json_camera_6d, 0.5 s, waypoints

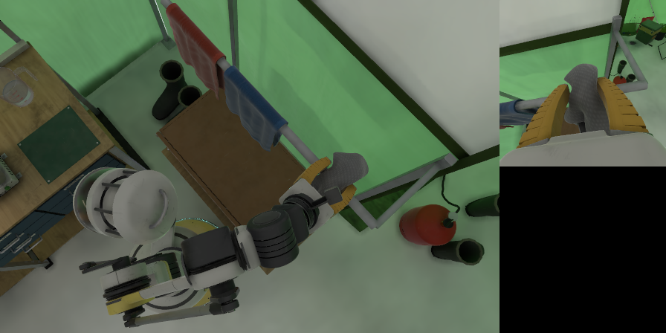R 185 21 791, 57 -36 74, 66 74 -15, 56. Camera 2287, 1 -20 -98
{"arm": {"position": [0.185, 0.021, 0.791], "rotation": [0.492, -0.572, -0.656, 0.660, 0.736, -0.147], "gripper": 0.056}}

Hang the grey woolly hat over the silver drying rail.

{"arm": {"position": [0.185, 0.021, 0.791], "rotation": [0.493, -0.571, -0.656, 0.659, 0.738, -0.147], "gripper": 0.107}}
